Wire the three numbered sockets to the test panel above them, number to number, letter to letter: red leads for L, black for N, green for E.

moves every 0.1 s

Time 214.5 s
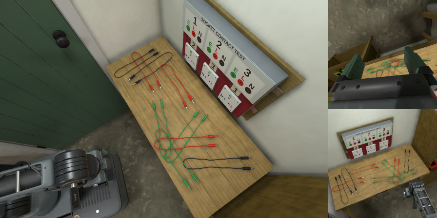C569 R434649252501600500469500595094e354587226

hold
B504500505
B513500518
B525501535
B535502551
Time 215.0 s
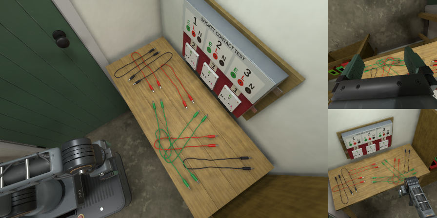C569 R438649262501600500462500592094e359587229

R500500502 B543502560
B547503564
B548503565
B544503560
B538502549
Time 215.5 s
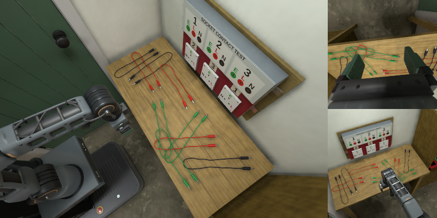C569 R447649299500600500441500581094e377587248

R500500499 B527501536
B516501520
B508500506
R500500499 B512500496
B525500492
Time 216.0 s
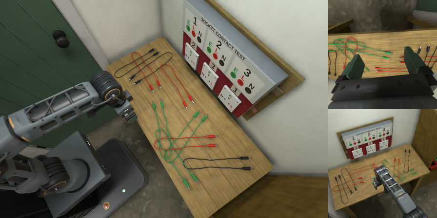C569 R450649308501600500437500578094e384587255

R502501501 B539500489
B549500485
B556499483
B559499483
B558499485
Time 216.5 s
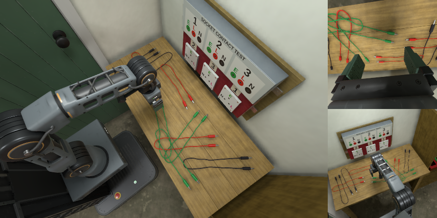C569 R478649321501600500442500581094e406587271

B552499487
B543500489
B532500492
B518500495
hold
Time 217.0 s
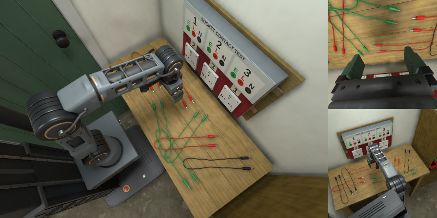C569 R495649328500600500444500583094e424587282

hold
hold
hold
hold
hold
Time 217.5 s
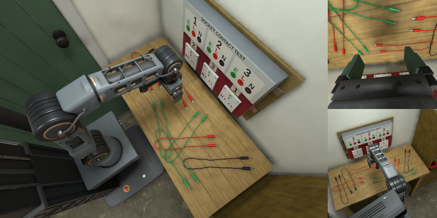C569 R494649328501600500444500583094e424587282

hold
R502501499502505502460
R504503497504510504460
R506505495507514505460
R507505495509518506460
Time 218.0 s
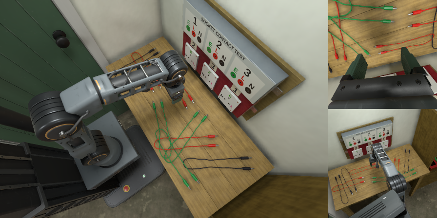C569 R496651327495600508459490591075e425587282

R509506494510522508460
R511507494510524509460
R512507493511524509461
R512506493511524509500
R512506493511525509500
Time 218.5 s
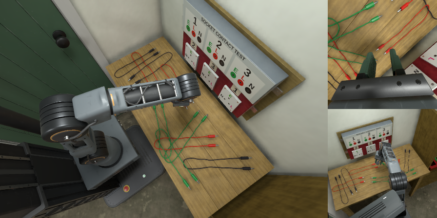C569 R502654323487594532506468595030e430588280

R512507493511525509500
R512506493511525509500
R512506493511524509500
R513506493511524509500
R514507492511525510500
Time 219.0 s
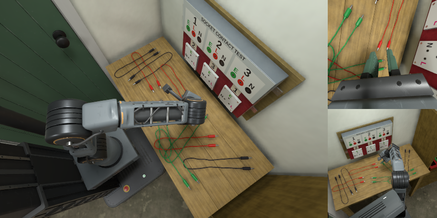C569 R509658320492582556554456572023e434589278

R514507492511525509500
R513506492511524509500
R514506492511524509500
R514507492511524509500
R514507492511524509500
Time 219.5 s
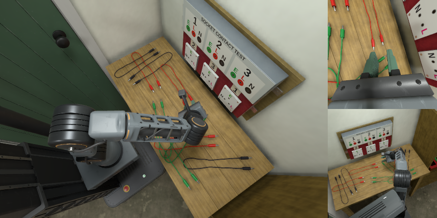C569 R517662315508568573587459529023e437590275

R514507491511525509500
R514507491511525509500
R514507491511524509500
R515509491511524509500
R515510490510524509500
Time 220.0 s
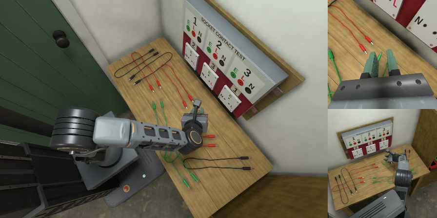C569 R525666311532556576594475478023e438591273

R514511490510525510500
R514512491511525510500
R514515492510523508500
R512518494508519507500
R509521498506513505500
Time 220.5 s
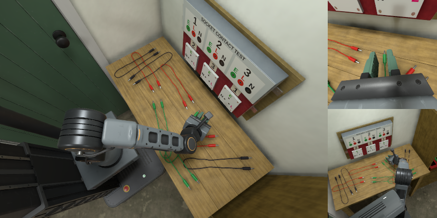C569 R532674307553550568579498439023e442592273

R506522501503507503500
R503514501
R501504500
hold
hold
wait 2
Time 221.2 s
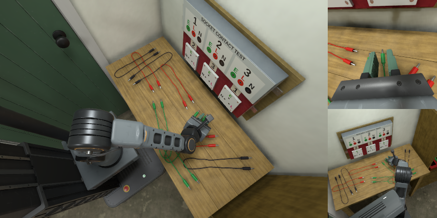C569 R533679307555550567577500436023e446594273

R503509507500502500500
R505517512
R504520509500502500500
R501516503
R499510500
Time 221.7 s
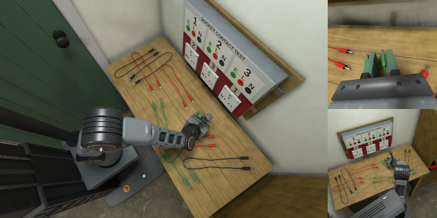C569 R535687311557550565575500434023e452597275

hold
hold
hold
R501500500
R501502500
R500503500
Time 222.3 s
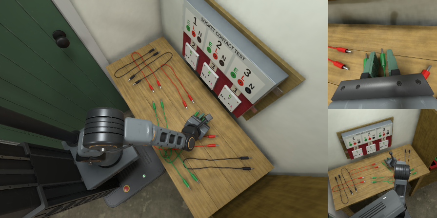C569 R535688310557550565575500434023e453598275

R500503500
R500503500
R500504500
R499504500
R500504500
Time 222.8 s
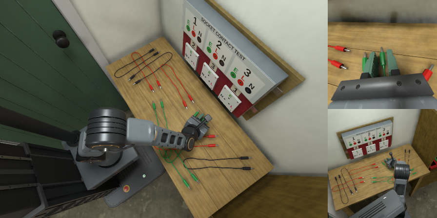C569 R535690310557550565575500434023e454598275

R500503500
R500500500
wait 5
R501500500500500500477
hold
R500500500
